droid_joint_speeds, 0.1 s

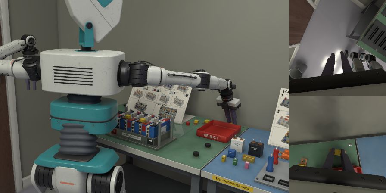R joints 77 56 -89 36 -94 55 -160, 585 -674 844, 32 -25 -91, -60 -80 0, 24. L joints 123 95 -100 122 -80 110 47, 300 431 1027, 0 0 -100, 30 -95 0, 22. Torso joints 359. Base. Camera -1157 -537 1399, 95 21 -24, 22 -97 3

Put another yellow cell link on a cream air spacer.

[0.00, 0.00, 0.00, 0.00, 0.00, 0.00, 0.00, 1.00, 0.00, 0.00, 0.00, 0.00, 0.00, 0.00, 0.00, 0.83, 0.000, 0.000, 0.000, 0.00]
